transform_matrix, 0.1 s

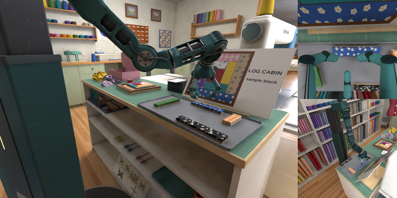R 376 -402 55, 0 0 -100, -86 -50 0, 50, tips 0 -33 138, 29 17 138, -29 17 139. Base. Camera -315 -451 261, 87 39 -31, 41 -91 -1
matrix: 0.504 -0.864 -0.002 0.376 -0.864 -0.504 0.001 -0.402 -0.002 0.001 -1.000 0.055; gripper: 0.050; thumb: 0.000 -0.033 0.138; index: 0.029 0.017 0.138; middle: -0.029 0.017 0.139
base: 0.000 0.000 0.000

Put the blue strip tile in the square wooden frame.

matrix: 0.511 -0.859 -0.002 0.379 -0.859 -0.511 0.001 -0.422 -0.001 0.001 -1.000 0.039; thumb: 0.000 -0.033 0.139; index: 0.029 0.017 0.139
